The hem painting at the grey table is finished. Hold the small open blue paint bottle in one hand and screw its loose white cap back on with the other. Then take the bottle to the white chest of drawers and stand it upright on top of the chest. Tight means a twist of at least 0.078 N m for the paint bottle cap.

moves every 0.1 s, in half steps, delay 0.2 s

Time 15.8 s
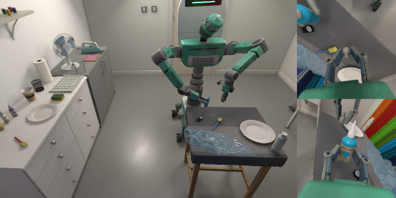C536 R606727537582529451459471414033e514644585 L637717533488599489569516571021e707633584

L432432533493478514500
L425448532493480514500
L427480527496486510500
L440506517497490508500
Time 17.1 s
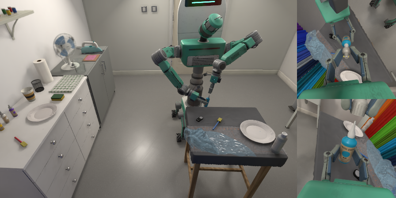C536 R606727537582529451459471414033e514644585 L612705542478595478548530583021e694620590

L500506500
L500506500
L500508500
L499508498
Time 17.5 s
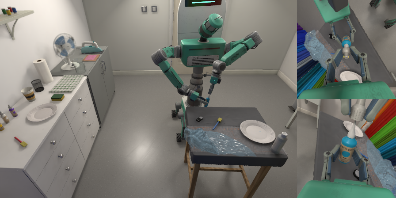C536 R606727537582529451459471414033e514644585 L612706541478595478548530583021e693621589

L499506498498500501500
L500506500
L500508500
L500508500
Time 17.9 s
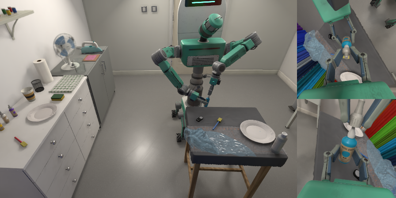C536 R606727537582529451459471414033e514644585 L611708540478595478548530582021e692622589

L500506500
L500506500
L500508500
L500508500
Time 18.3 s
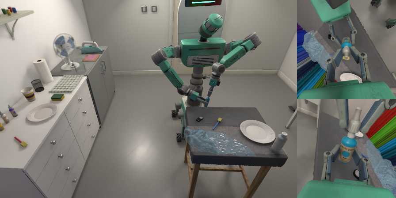C536 R606727537582529451459471414033e514644585 L611711540478595478548531582021e692623588

L500508500
L500506500
L498506501
L500508500
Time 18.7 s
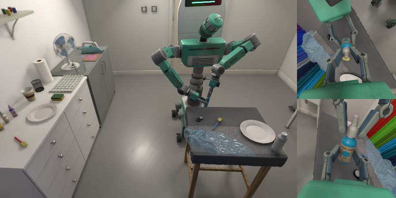C536 R606727537582529451459471414033e514644585 L610713539478595478548531582021e691624587

L503496503
R503492503
hold
hold
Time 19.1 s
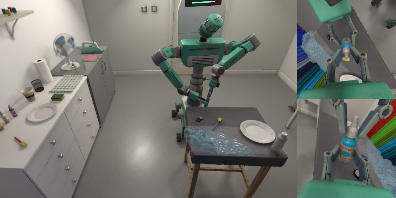C536 R606727536582529451459471414033e514644585 L610713539477595478548531582021e691625587

R501498502 L501498502
hold
L501496502499508498500
L501496502493526494500
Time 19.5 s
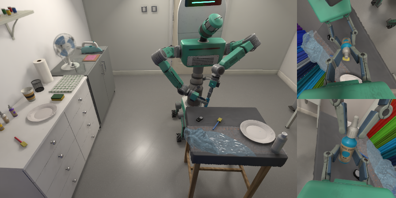C536 R606727536582529451459471414033e514644585 L610713539478595478548531582021e691625587

L503498503488548488500
L503498503483574481500
L503498503478594479500
L503498501477600477500
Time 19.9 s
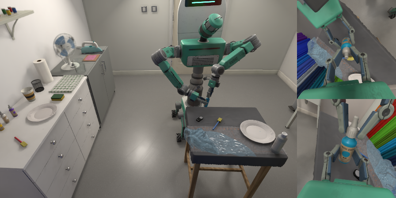C536 R606727537582529451459471414033e514644585 L610713539478595478564532570021e692626586

L503498503476602475500
L503496503476602475500
L503498503476602475500
L503498501476602475500
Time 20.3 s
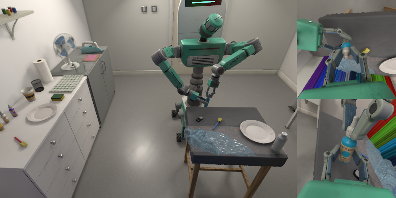C536 R606727537582529451459470414033e514644585 L610713539478595478597522496021e695631584

L503498501476602475500
L503496501476602475500
L503498503476604475500
L503498503476604475500
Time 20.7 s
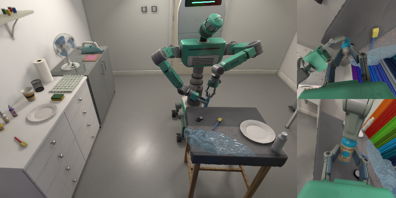C536 R606727537582529451459471414033e514644585 L610713539478595478576502435021e697636582

L503498501476602475500
L503496501476602475500
L503496501476602475500
L503496501475602476500
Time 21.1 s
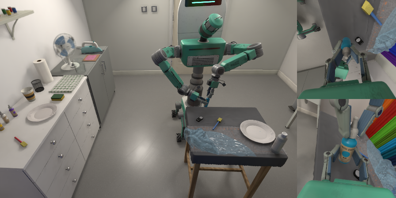C536 R606727536582529451459471414033e515644585 L610713539478595478499477403021e699639581

L503498501475604476500
L503496501476604475500
L503496501476602475500
L503496501475602476500
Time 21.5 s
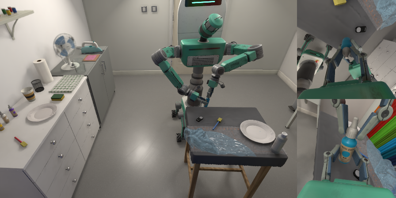C536 R606727536582529451459471414033e515644585 L610714539477595478429468437021e700642580

L503496501475602476500
L501496502476602475500
L501496502476600475500
L501498502477596477500
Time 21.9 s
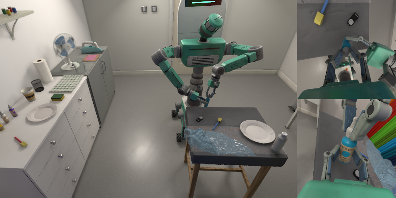C536 R606727536582529451458471414033e515644585 L610714539477595478403479509021e701644579

L501496502478590479500
L503496501481578482500
L502496504485564485500
L502496504489546489500
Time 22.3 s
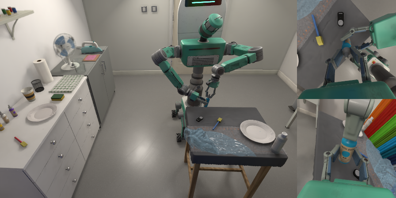C536 R606727536581529449457470415033e515644585 L610714539478595478428499569022e701646579

L502496504492530492500
hold
L503496503497506499500
hold
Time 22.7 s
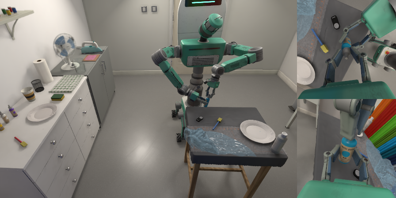C536 R606727536581529450458470414033e515644585 L610714539478595478450508586022e701646579

hold
L501496502500502500520
hold
hold
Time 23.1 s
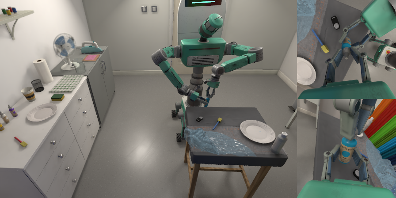C536 R606727536581529450458470414033e515644585 L610714539477595478451509587021e701646579

hold
hold
hold
hold
L503498503
